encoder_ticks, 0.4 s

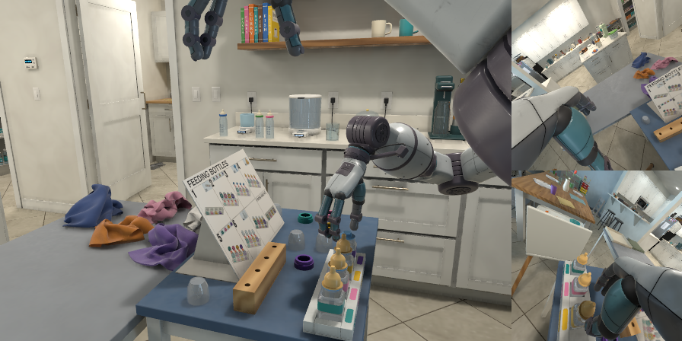R joints 58 47 -33 125 67 -79 -4, 590 -133 153, -1 1 -100, 54 84 0, 59, tips 21 17 153, 30 97 155, 5 97 154. L joints 121 46 -56 104 72 -104 49, 715 213 568, 0 0 -100, -100 0 0, 119, tips 22 14 152, 30 -130 154, 6 -130 154. Torso joints 465. Base. Camera 529 785 535, 29 -93 -25, -96 -29 -2
2706,2582,1674,3466,2810,1154,2004,59,21,17,153,30,97,155,5,97,154,3421,2574,1409,3230,2863,860,2606,119,22,14,152,30,-130,154,6,-130,154,465,0,0,2048

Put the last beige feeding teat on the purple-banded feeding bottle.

2685,2634,1727,3439,2803,1174,2049,59,21,18,153,29,98,155,5,97,154,3421,2574,1409,3230,2863,860,2606,119,22,14,152,30,-130,154,6,-130,154,465,0,0,2048
